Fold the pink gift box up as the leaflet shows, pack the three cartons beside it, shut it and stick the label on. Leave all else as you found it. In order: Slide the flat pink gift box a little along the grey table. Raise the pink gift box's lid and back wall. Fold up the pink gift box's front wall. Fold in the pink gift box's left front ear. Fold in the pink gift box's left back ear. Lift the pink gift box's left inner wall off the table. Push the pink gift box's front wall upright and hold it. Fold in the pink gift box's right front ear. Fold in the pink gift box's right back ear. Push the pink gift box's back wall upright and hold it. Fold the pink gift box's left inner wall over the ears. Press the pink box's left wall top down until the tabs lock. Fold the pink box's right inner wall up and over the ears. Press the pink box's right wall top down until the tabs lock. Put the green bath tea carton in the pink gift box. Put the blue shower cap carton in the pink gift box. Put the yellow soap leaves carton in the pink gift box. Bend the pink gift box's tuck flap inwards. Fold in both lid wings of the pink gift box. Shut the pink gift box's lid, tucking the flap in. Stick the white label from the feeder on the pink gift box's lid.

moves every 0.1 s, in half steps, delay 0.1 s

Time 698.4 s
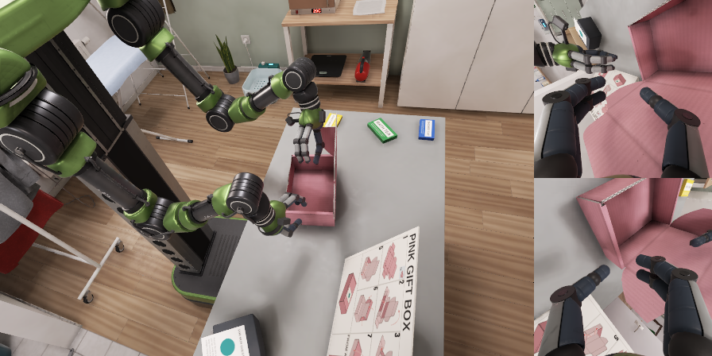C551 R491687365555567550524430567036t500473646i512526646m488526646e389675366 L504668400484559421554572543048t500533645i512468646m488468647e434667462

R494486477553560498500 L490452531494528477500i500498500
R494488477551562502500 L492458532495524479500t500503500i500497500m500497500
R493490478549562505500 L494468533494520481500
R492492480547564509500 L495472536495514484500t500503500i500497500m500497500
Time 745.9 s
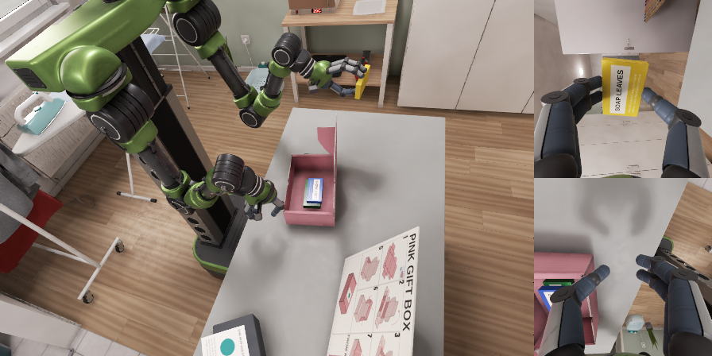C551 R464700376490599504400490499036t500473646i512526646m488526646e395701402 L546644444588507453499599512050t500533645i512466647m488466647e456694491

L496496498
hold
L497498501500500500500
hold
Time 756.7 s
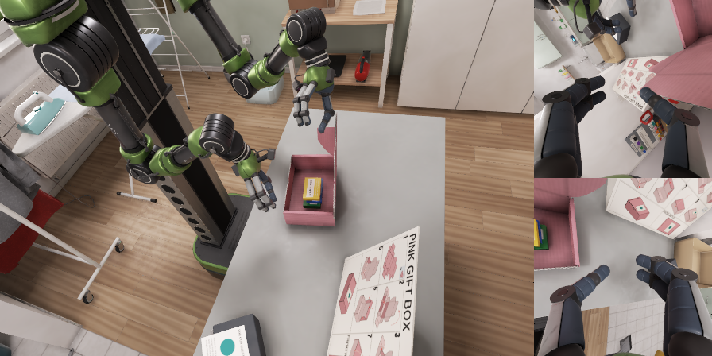C551 R474671367538574444492442419036t500473646i512526646m488526646e379660408 L509633397476546414559577524047t500532646i512467647m488468647e460650481

R508508497462430512500 L526484520475464557500i500502500m500502500
R505508498464430513500 L525486522478464559500t500497499i500502499m500503499
R504508500463430514500 L524490524479464561500t500499500i500501500m500501500
R503508499463432514500 L519494524481466562500t500498500i500502500m500502500
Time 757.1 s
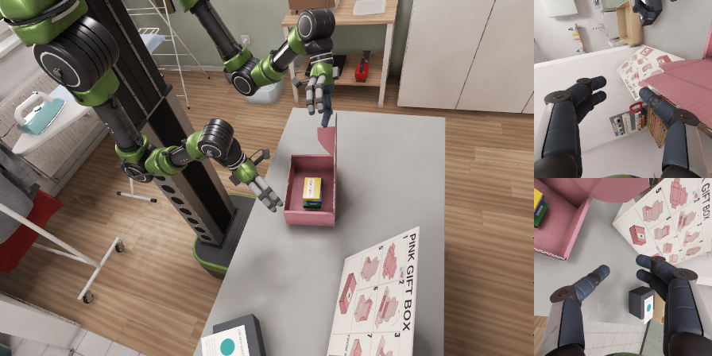C551 R476672366556564448526427437036t500473646i512526646m488526646e375659409 L514630400484525404525595521045t500531645i512469647m488470647e460652487

R502508501462432516500 L519496524484468561500t500500501i500501500m500501500
R502506501463432519500 L515498524486470561500t500498500i500502500m500502500
R504506502465432520500 L513498523488470561500t500499500i500501500m500501500
R504506502464432522500 L513500523489472560500t500497500i500502500m500502500
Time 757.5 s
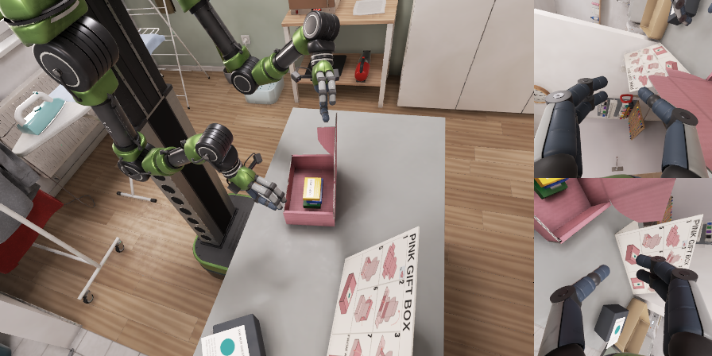C551 R477673366568560458550420466036t500473646i512526646m488526646e372659410 L518629403496512401491599513042t500530646i512471647m488471647e459653491

R504508502464432522500t500501500i500499500m500499500 L511502522490474558500t500499500i500501500m500501500
R501508503466432523500 L511504522493476557500t500497500i500502500m500502500
R501508503466432523500 L509504521494478555500t500499500i500501500m500501500
R501508503467432524500 L508504520494482555500t500497500i500502500m500502500
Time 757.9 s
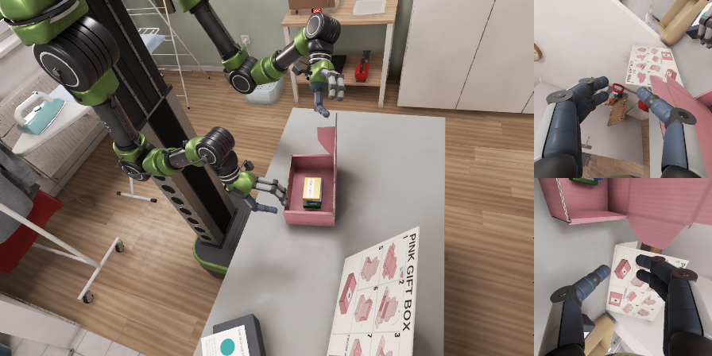C551 R478675367574563476566426512035t500473646i512526646m488526646e373659411 L521629407510507401452588501038t500528646i512472646m488473647e457655494

R503510504466432525500 L506506519494484554500t500499500i500501500m500501500
R503512504468432526500 L505508516495486552500t500498500i500502500m500502500
R502514505468430526500 L506508514496486550500t500499500
R502518505470430527500 L505512512497488548500t500498500
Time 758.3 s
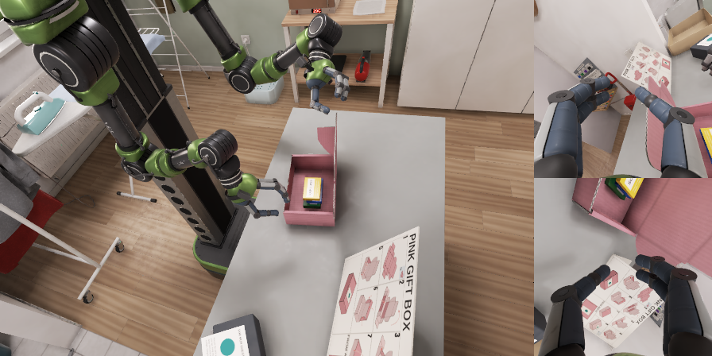C551 R478677367571570493563441551035t500474646i512525646m488525646e375659410 L522631410518508402427568492034t500526645i512474646m488474647e455655496

R504522505470430527500 L504516509501490546500t500499500
R508532506473430526500 L500522504504494545500t500498500i500501500m500501500
R513540509474430527500 L499528497506496544500t500499500
R520556513479434527500 L498540487513500541500t500498500i500501500m500501500
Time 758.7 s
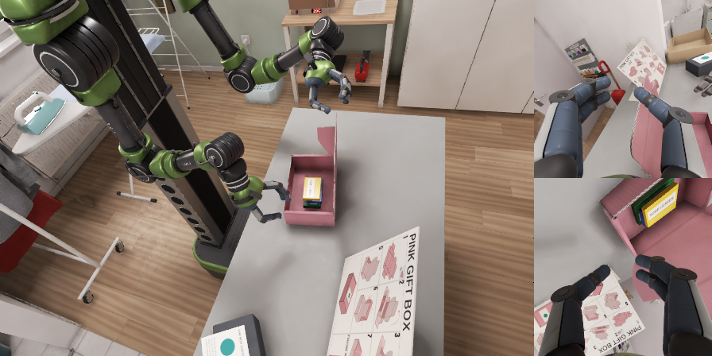C551 R479681369559581507542462582035t500474646i512525646m488525646e379660409 L524634412521514403412545487032t500524645i512475646m488475646e455655497

R527574517483438525500 L495552475522504536500t500501500
R527564514489454517500 L495546475521506525500t500501500i500502500m500502500
R515540510 L495528484t500501500
Lm500501500
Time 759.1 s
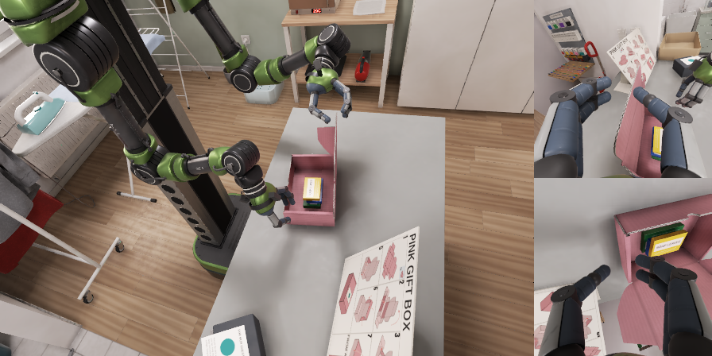C551 R483692371542589517514476596035t500474646i512525646m488525646e384660406 L523642409516527405404525491030t500523645i512476646m488476646e458654495

L496500500502500501500
R496498503500500500500 L495498502
R497498501
hold
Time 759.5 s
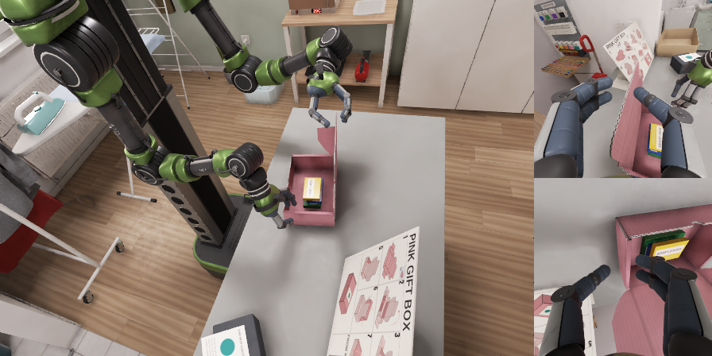C551 R484694372540590518510477597035t500474646i512525646m488525646e384660406 L523643408515530406403523492029t500524645i512477646m488477646e458654494

R502506501t500501500 L499504497503500499500
R511528506502498501500t500505499i500497500m500497500 L497518485510502503500t500499500m500501500
R519548512504494502500t500504500i500496500m500496500 L494532472516504504500m500500501
R520552513504494502500t500506498i500496499m500496499 L493538469518504505500t500494498i500504499m500504499
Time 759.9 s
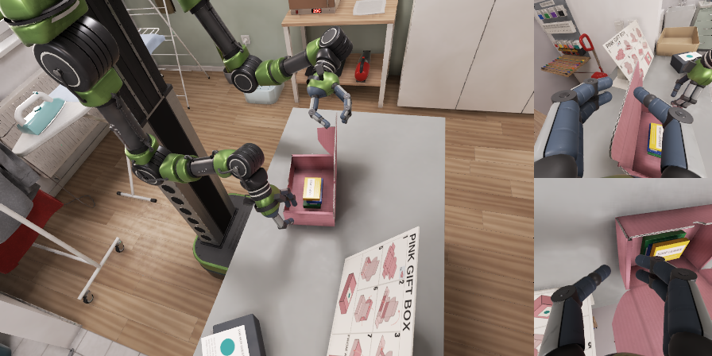C551 R484695372540590518510477597034t500474646i512525646m488525646e384660406 L523644408515531406403524492029t500524645i512477646m488477646e459654494

R519546512t500500501i500499500m500499500 L494534472516502504500t500495500i500504500m500505500
R513538509502498501500t500502500i500499500m500498500 L493528478514500503500i500504500m500505500
R511530510502498501500t500507498i500494499m500494499 L493522483512500502500t500497501i500503501m500504500
R505520507t500516494i500488496m500488496 L494516490510500498500t500497500i500504500m500504500
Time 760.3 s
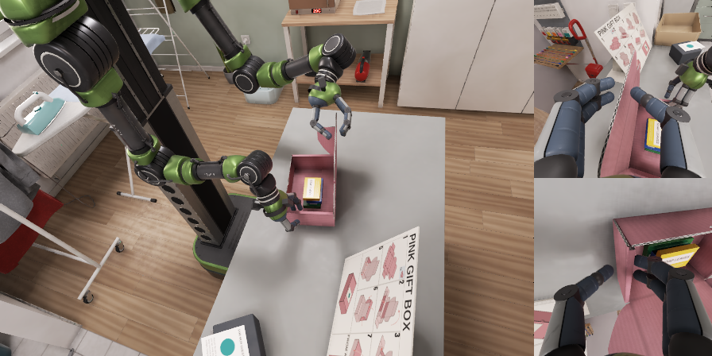C551 R488704374538590521508475596027t500478645i512522646m488522646e386661405 L522651402512541410402521497021t500519645i512481646m488481646e460652491

R504510505t500503501i500497501m500497501 L495508493t500495500i500504500m500505500
Rt500500502i500498501m500498501 L496504498504498497500i500505500
Rt500494503i500504502m500504502 L496502498502498496500t500497499i500503499m500502499
R499500502t500508497i500493498m500493498 L496502500502498496500t500499500i500501500m500501500
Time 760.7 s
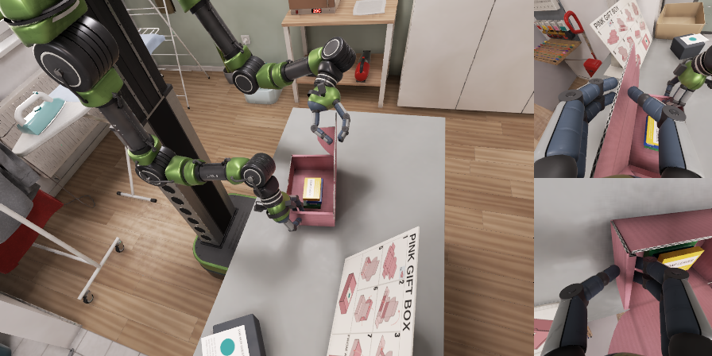C551 R489707374537590521507474596013t500486644i512516646m488516646e387661405 L522653400512545412402522498012t500514645i512485646m488486647e460652490

Rt500499501i500500501m500500501 L496500500503498495500t500496500i500504500m500505500
Rt500503501i500497501m500496501 L496500500m500504501
R499500502t500498501i500501500m500501500 L496500500502498496500t500496500i500504500m500505500
Rt500510496i500492497m500492497 Lt500496500i500505500m500505500
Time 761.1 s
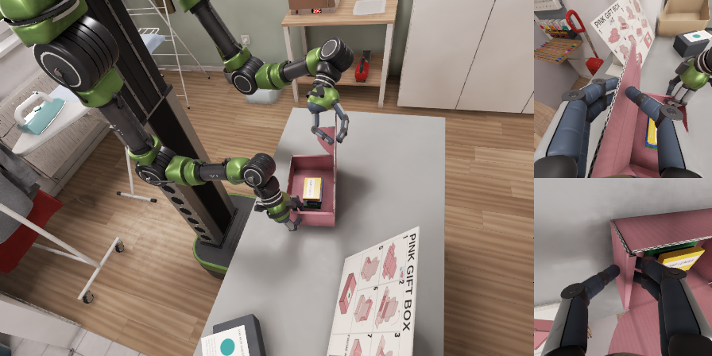C551 R489707375537590521507474596011t500486645i512515646m488514647e387661405 L522653400515546412403524497005t500511645i512488646m488489647e460653490

Rt500518491i500485494m500485494 Lt500496500i500505500m500505500
Rt500521489i500483493m500482493 Lt500494497i500505498m500505498
Rt500519490 Lt500486492i500511494m500511494
Lt500479487i500517490m500516490
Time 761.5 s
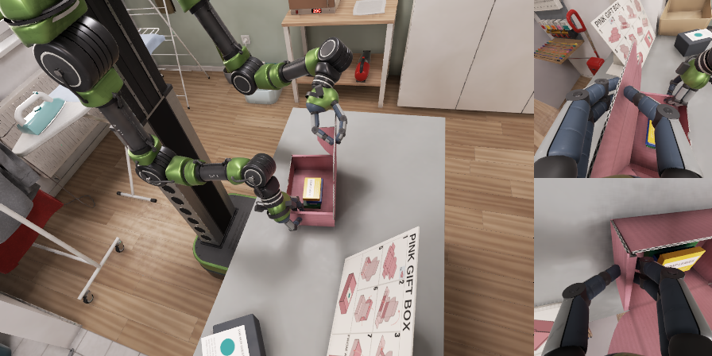C551 R489707375537590521507474596004t500490643i512511645m488511646e387661405 L521653400515546413403525496000t500508645i512491647m488494646e459653490

R497498501 Li500517491m500516491
L487502502504504484500i500517492m500516492
L470506505507508461500t500482490
R497498501501500503500 L455510508511512440500
L450516510511510431500
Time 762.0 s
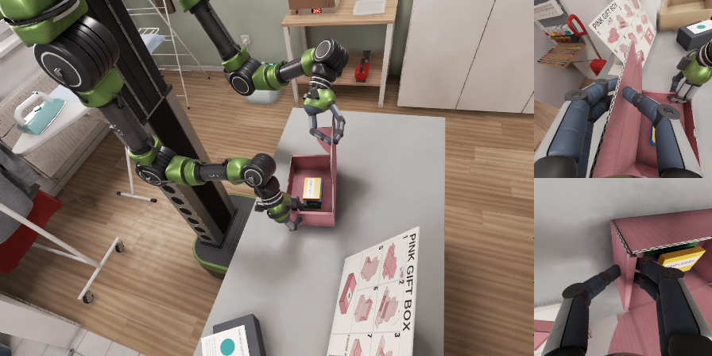C551 R489707375537590521507474596004t500490643i512511645m488511646e387661405 L519654400519546413407537499000t500507643i512490646m488494646e457653490

L452522509510508429500
R497498501500500500500 L457528509510506429500i500519491
L464534508509504428500
L467540507510504426500t500484492i500522490
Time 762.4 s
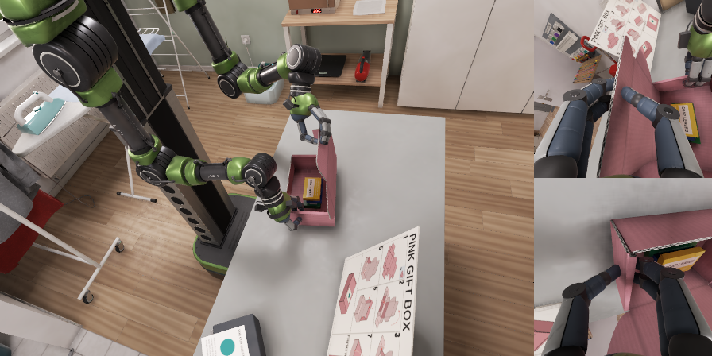C551 R489707375537590522507474596004t500490643i512511645m488511646e388661405 L511656401533540414430571506000t500505643i512488647m488494646e445658494

L471546507510504426500
L476548508509504428500t500484491i500520491
L480548508507504427500i500519492m500519491
L483546507507506427500i500517493
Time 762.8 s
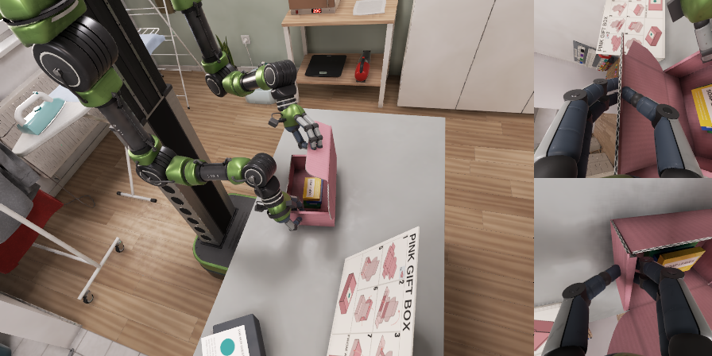C551 R489707375537590522507474596004t500490643i512511645m488511646e388661405 L507661402545526415466593510000t500505643i512489646m488492646e432660503

L487544507507508427500
L490544506509508428500
L495544504512510430500
L498542504518512431500
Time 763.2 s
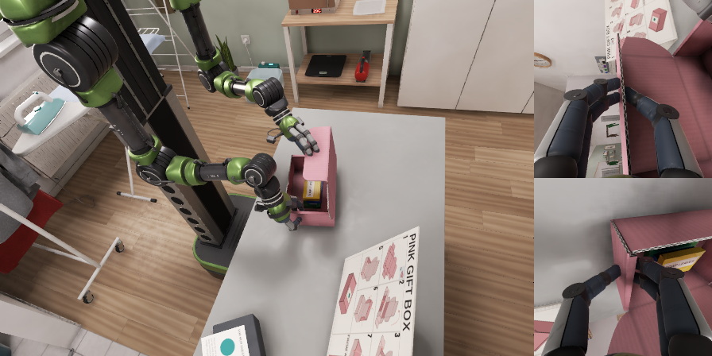C551 R489707375537590522507474596004t500490643i512511645m488511646e388661405 L506667402549508413508599514000t500505643i512490646m488491647e423661512

L501534503516508448500
L498524504510504469500t500483490i500514494m500518491
L496504503495494502500t500492496i500507498m500508497
L492484503482486529500t500500499i500499500m500500501
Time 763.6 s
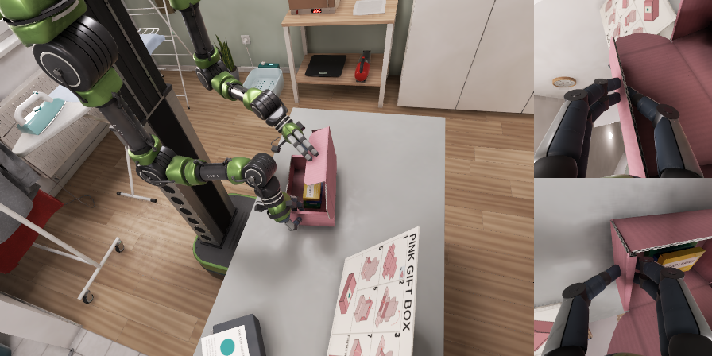C551 R489707375537590522507474596004t500490643i512511645m488511646e388661405 L506671402546501411536591519000t500506644i512490646m488492646e420660516

Rt500518491i500484493m500484492 L493470501475480552500t500501500i500498500m500498501
L496462500472478562500t500499500i500500499m500501500
Rt500516492i500485494m500485493 L498466499477482556500t500501500i500500499m500500499
Rt500516493i500486495 L500472500485486542500m500500499
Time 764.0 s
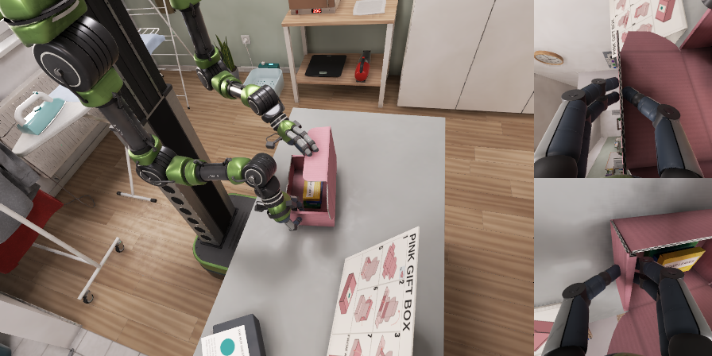C551 R489707375537590522507474596004t500490643i512511645m488511646e388661405 L505668403554501416513599510002t500507644i512487647m488489648e421660516

Rt500511496i500490496m500489496 L502480501492492528500t500504500i500497500m500497499
Rt500507497i500493497m500493497 L502484501494494520500t500502500i500499500m500499499
Rt500504499i500497499m500497499 L502486501495494518500t500503500i500497500m500497500
Rt500501500i500499500m500499500 L501488503496494516500m500499500
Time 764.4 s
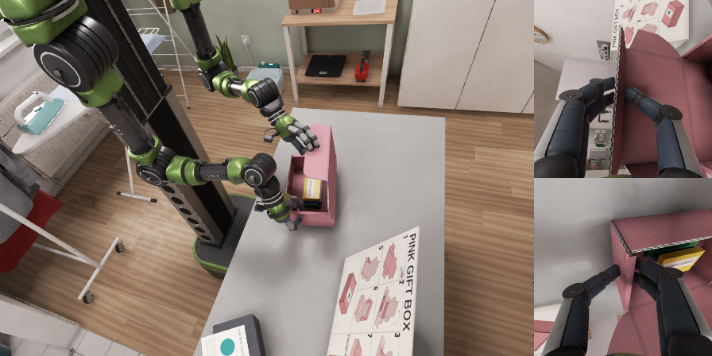C551 R489707375537590522507474596005t500489644i512511646m488511646e388661405 L506664403559508420490600503007t500510644i512484647m488487646e422660513

Rt500499500i500501500m500501500 L501488503496494516500t500505501i500497499m500497500
Rt500501499i500499499m500499499 L500486504496496516500t500505501
R494488499t500500499i500500499m500500499 L492482511500496521500t500507501i500497500m500496500
R488472493i500500499 L483478523504494527500t500505501i500499500
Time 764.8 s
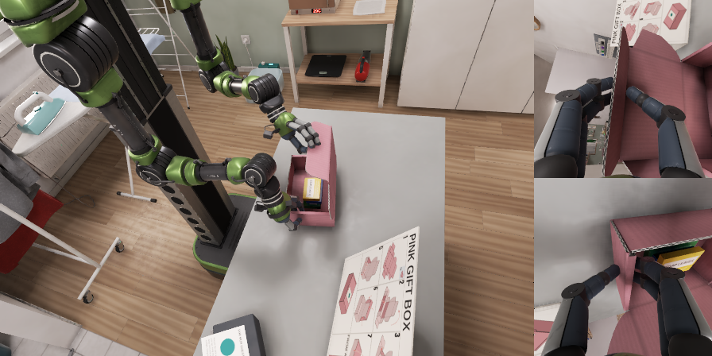C551 R489707375537590522507474596008t500488644i512513646m488513646e388661405 L506662403561512421480598500014t500514645i512481646m488485646e423661512

R479448489497500501500t500492500i500508500m500508500 L471472539510494532500t500506501i500497501m500495500
R472432485496502500500t500489501i500510500m500510500 L461470552514494537500
R474440489m500511500 L465474545515496531500i500498500
R483464493t500495501i500504501m500505501 Lt500502500i500501500
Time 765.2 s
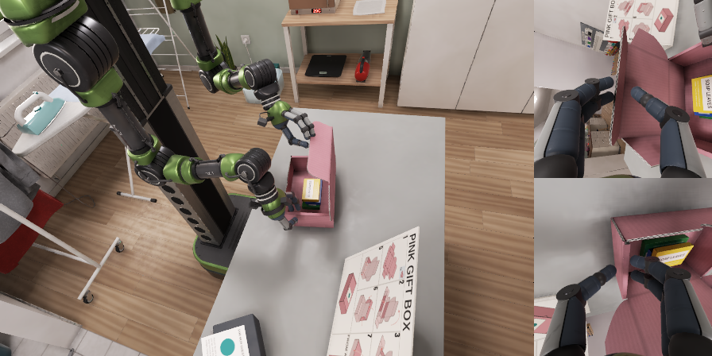C551 R486699373537591520508476597023t500480645i512520646m488520646e387661405 L502658409560528425462592504024t500520646i512479647m488480647e424661511

Rm500501501 L490494511i500501500
hold
L499500502
hold
